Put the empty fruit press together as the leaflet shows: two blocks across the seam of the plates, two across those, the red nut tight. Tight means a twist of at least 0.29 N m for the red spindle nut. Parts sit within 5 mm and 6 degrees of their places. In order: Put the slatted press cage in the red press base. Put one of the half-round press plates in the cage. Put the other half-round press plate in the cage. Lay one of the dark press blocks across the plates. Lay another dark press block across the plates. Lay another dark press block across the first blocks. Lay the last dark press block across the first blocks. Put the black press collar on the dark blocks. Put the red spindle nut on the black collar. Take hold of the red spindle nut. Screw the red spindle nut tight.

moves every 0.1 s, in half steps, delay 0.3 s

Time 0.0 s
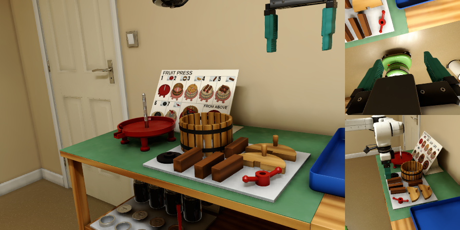C514 R562510397500600500577500436094e500465451

hold
R500504500
R500518500e500518500
R500534500e500534500
R500546500e500546500
R500552500e498550500
R498544500e498544500
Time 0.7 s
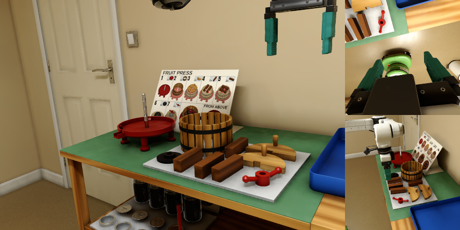C514 R562512397500600500577500436094e500466451

R498536500e500536500
R500538498e500540500
R500536498e500538500
R500524500e502528500
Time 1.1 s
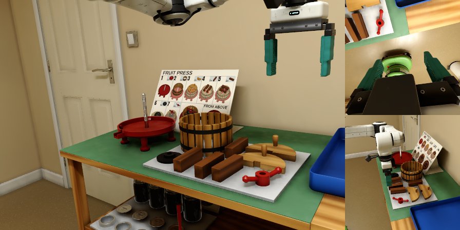C514 R561522397500600500577500436094e500476451

R500510500e500516502
hold
hold
hold
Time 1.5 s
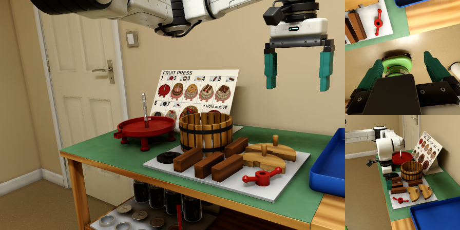C514 R561529397500600500577500436094e500483451

hold
hold
B505503501
B512508502
B518513504
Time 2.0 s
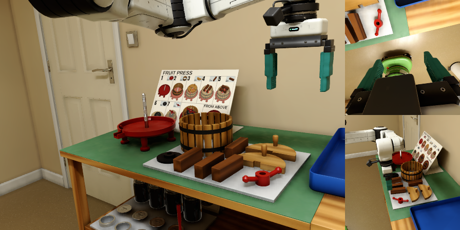C514 R562529397500600500577500436094e500484451

B523518505
B528521506
B532523507
B533524507
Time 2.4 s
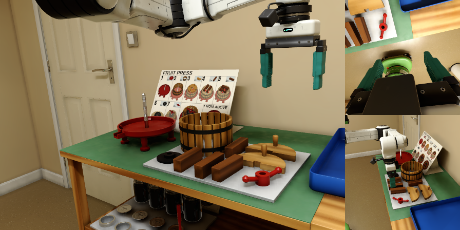C514 R561529406500600500577500436094e499484457

B532523507
B529521506
B525519505
B520515505
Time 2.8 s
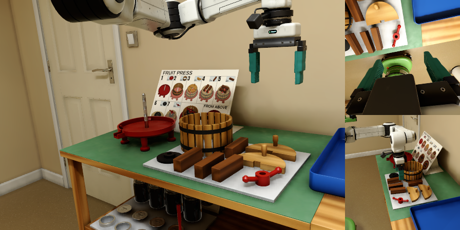C514 R560529427500600500579500438094e497484476

B513509503
hold
hold
hold
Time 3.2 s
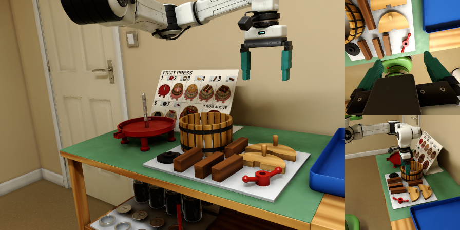C514 R559529442500600500580500439094e495484491

hold
hold
hold
R496506512500506500460e488486506
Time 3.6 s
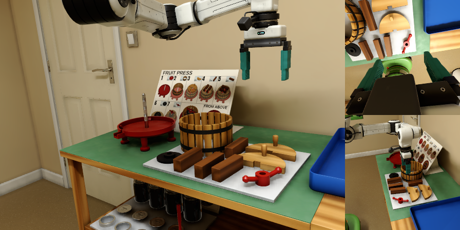C514 R559529442500600500579500439094e495484493

R491512528500512500460e474474511
R485518550500520500460e453486517
R480526563500528500500e443504516
R476532575500532500500e438516514
R476536581500536500460e436518512
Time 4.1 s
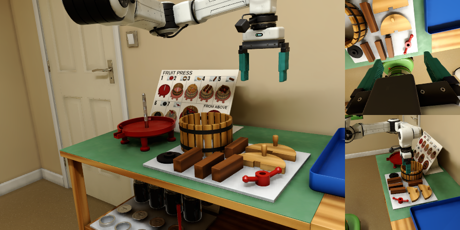C514 R558530445500600500577500436094e492481494

R474536583500536500460e436514510
R474536583500536500468e438510508
R476534583500536500500
R475536585502536500500
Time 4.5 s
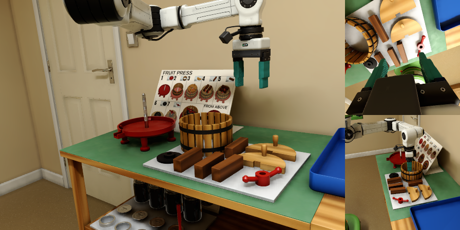C514 R553537460500600500560500420068e479484497

R476536583502538500500
R474536583500538500500
R474534583500536500500
R474534583500536500500
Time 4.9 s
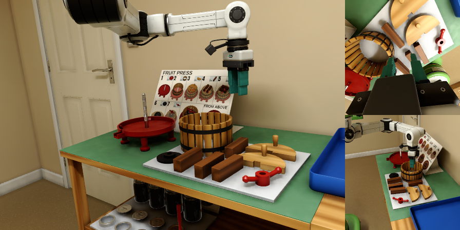C514 R548544476500600499540500408037e468486498

R474536583502538500500
R473536585502536498500
R474536583500536498500
R476534583500536500500
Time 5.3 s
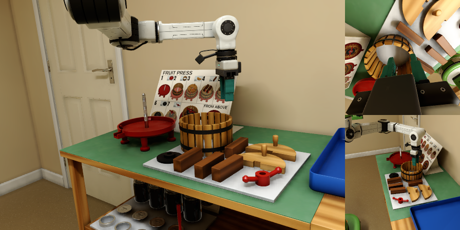C514 R542552496499600499510499401036e460489497

R478532577502534500500
R480528567502530500500
R483522550502524500500
R489514534502516500500
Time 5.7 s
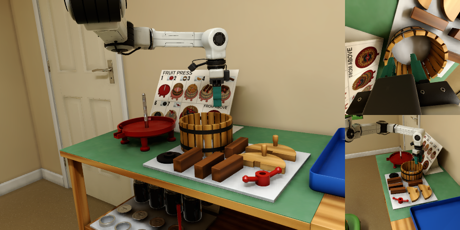C514 R536560514500600499483499401036e456493497

R495506518
R500502506500502500500
hold
R500498498
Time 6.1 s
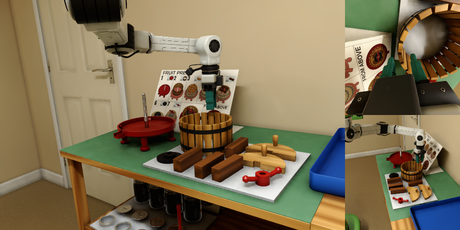C514 R533565525500600500467500406036e457494496

R500500498
R500512500
R498526500
R498538498e502514496
R498542498
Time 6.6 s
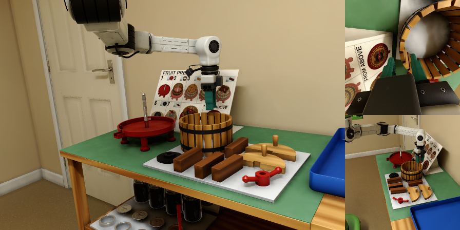C514 R533566526500600500465500406036e457495496

R500538500
R500530500
R500516500
hold
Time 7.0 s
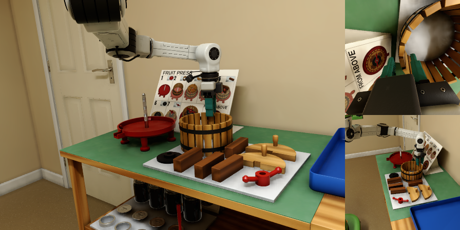C514 R532573526500600500465500406036e458498495

hold
R500498500502500498464
hold
R500500500500500500500
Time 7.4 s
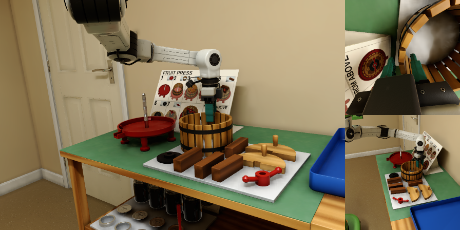C514 R532577526500600500465500406036e458500495

R500500498
hold
hold
hold
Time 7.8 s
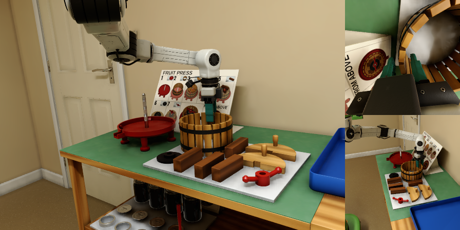C514 R533577526500600500465500406036e458500495

hold
hold
hold
hold
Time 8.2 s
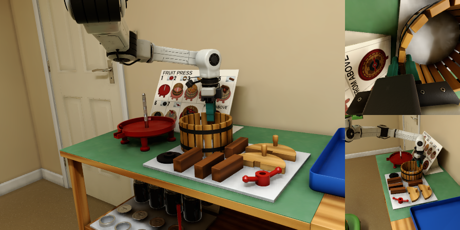C514 R532577526500600500465500406016e458500495

hold
hold
hold
R500498502
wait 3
R500484500
R500470500
R500452500
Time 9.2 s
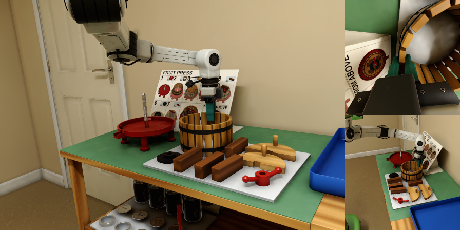C514 R532577526500600500465500406015e458500495

R500442498
R500444498e498468508
R500460498e500474506
R498478498
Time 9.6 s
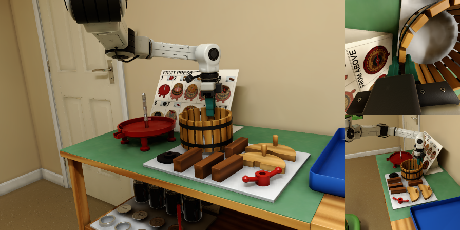C514 R532570527501600502465502406016e457498495

hold
R500496498496500502500
hold
hold
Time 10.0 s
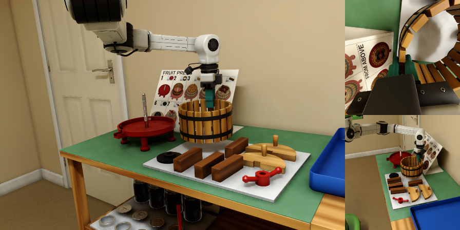C514 R532564526501600502465502406015e456493496

R490482506498502502500
R480466511498506500500
R465446519496510500500
R453432525496512502500
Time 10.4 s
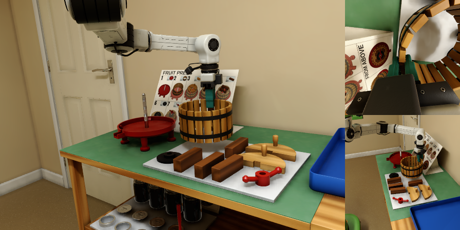C514 R532564526500600501465501406015e456493496

R445418530496514502500
R441414532496516500500e458472497
R441414534496516500500e462494493
R439416532496514502500e470500493
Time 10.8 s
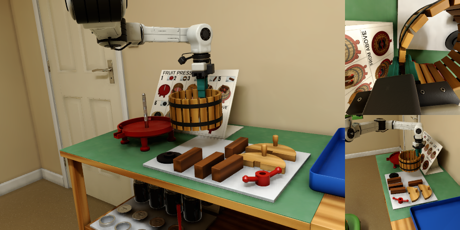C514 R524552531500600500458500409016e450488497

R439416534498514502500e476502493
R437420536498514502500e480492495
R435442536496518502500e480498493
R431470538496522504500e480496493
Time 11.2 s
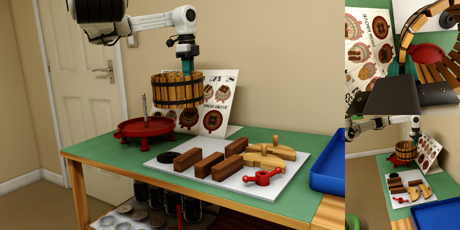C514 R511534538500600499447499415016e442485496

R437522534496518504500e476504491
R447566530498512502500e474524487
R455592525498510502500e482540487
R461594521496508504500e490540488
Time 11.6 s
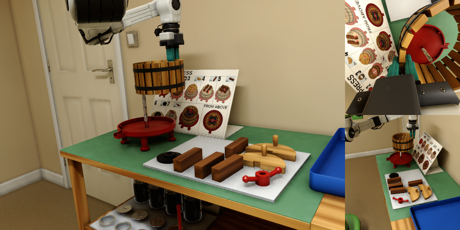C514 R497525546500600498434498425016e438485494

R465588519496508504500e496536490
R469580517498508504500e498530490
R476558511498506504500
R484536508
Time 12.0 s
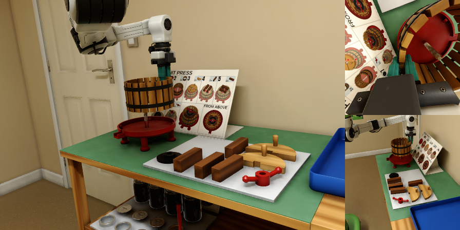C514 R488544552499600498429498430016e433492492

R492516502
R498502500498500502500
hold
hold
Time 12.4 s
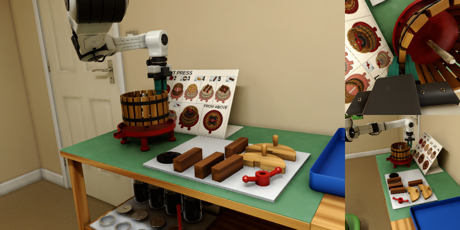C514 R484556554499600498426498432016e433497491

R498506498
R498518498500500504500
R498526498
R498526498
R498520498
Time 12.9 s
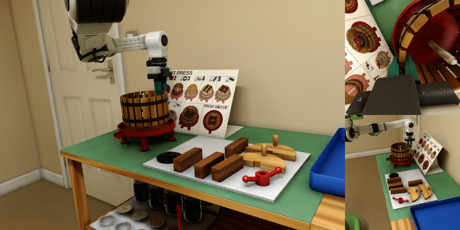C514 R484557554499600498426498433016e433498490

R500512498
hold
hold
hold
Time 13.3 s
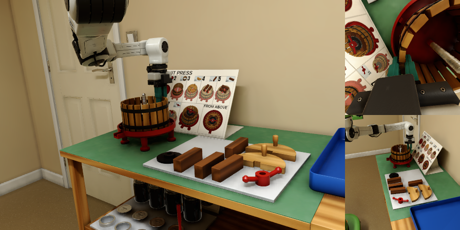C514 R483563554498600499426498432016e434501490

hold
R500500498500502500517
hold
hold
hold
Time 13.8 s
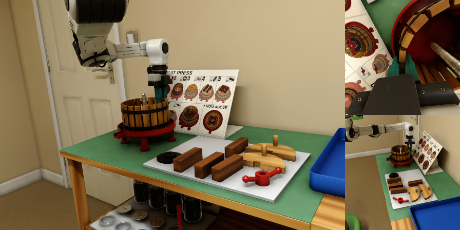C514 R484564554498600499426498433016e434502490

hold
hold
hold
hold
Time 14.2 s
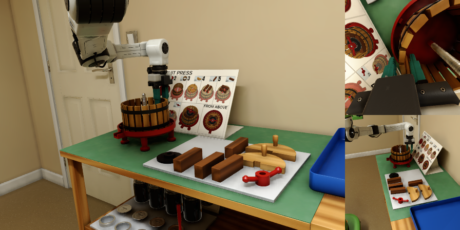C514 R484564554498600499426498433033e434502490

R500482500
R502460498500500500506
R510440490500504500500
R525434481500508500500e496468508
R549454465500520500500e502476506
R570482448500532500500
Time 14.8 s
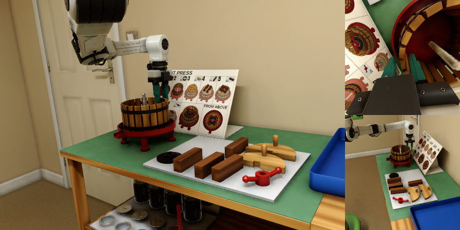C514 R484559554498600499425498433033e434500490

R584506438500538500500
R586516437500538498500
R588524437500536498500
R586526437500534500500e542516507
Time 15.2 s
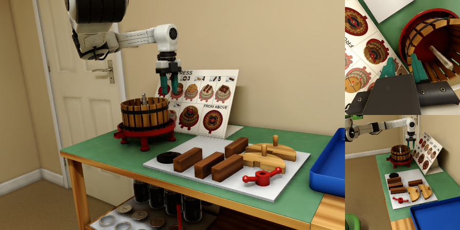C514 R496551545498600499415498447039e434496491

R588528435498534500500e548514507
R586528437498534498500e550516505
R586530435500536498500e554518504
R588530435500536500500e560514504
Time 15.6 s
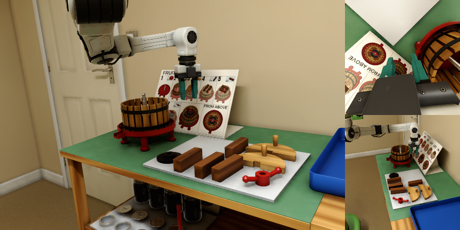C514 R514556532498600500404498472039e441500492

R588530437500536500500
R586530437500536498500
R586528437500536498500
R588530435500536498500
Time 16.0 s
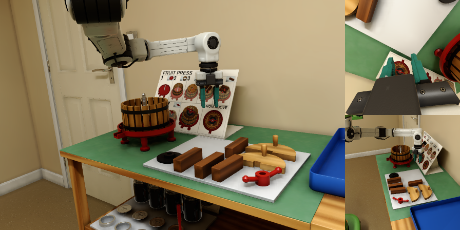C514 R533563518498600500400498498039e453503493

R586530437500536500500
R586528437500536500500e578504488
R586528437500536498500e581504484
R586528437500534498500e581506478
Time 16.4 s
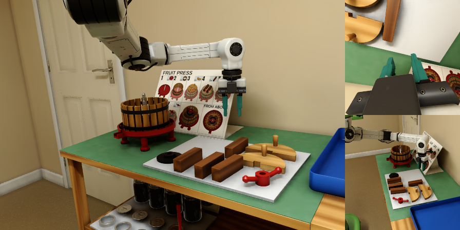C514 R552569505499600500403499525039e468507493

R582528438500532498500e579508474
R574524444500530498500e573506474
R555518460500524498500
R535512473500516500500
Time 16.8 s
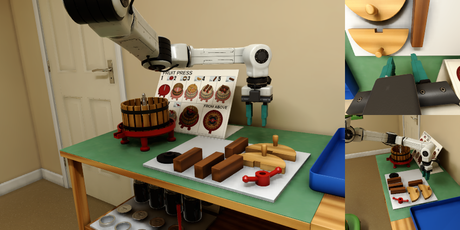C514 R570576491499600500413499549039e486508489

R516504486
R506500496
hold
hold
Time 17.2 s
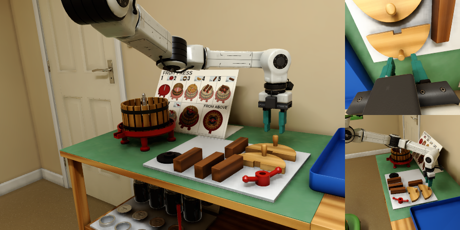C514 R580580483499600500421499562039e498509484

R500508500
R500520500
R498532500
R498536500
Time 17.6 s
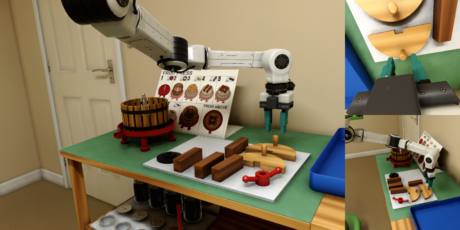C514 R581579483500600500421500562039e499509484

R500532500
R500524500
R500512500
R500504500
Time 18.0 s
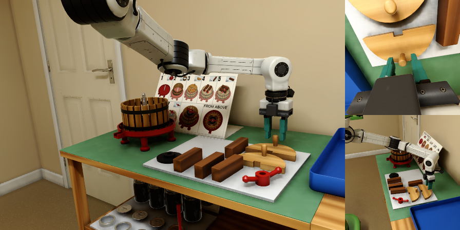C514 R581586483500600500421500562039e499512483

hold
R500500500500500498462
hold
hold
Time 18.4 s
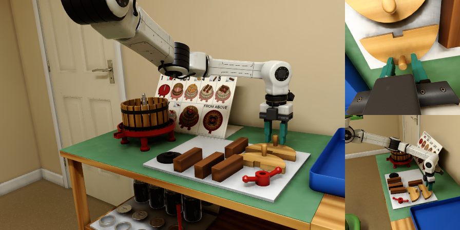C514 R581589484500600500421500562039e500514482

hold
hold
hold
hold
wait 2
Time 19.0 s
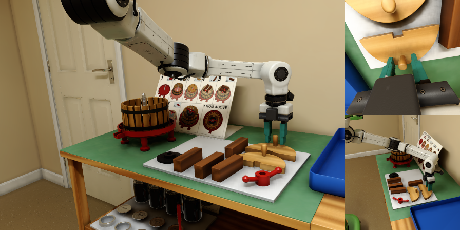C514 R581589484501600500421500562039e499514482

hold
hold
hold
R500486500
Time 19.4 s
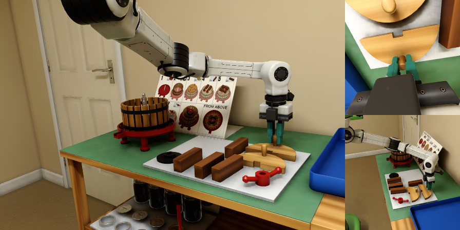C514 R581589484501600500421500562017e499514482

R500470500
R500452500
R500444500e496470516
R500450500
R498464500
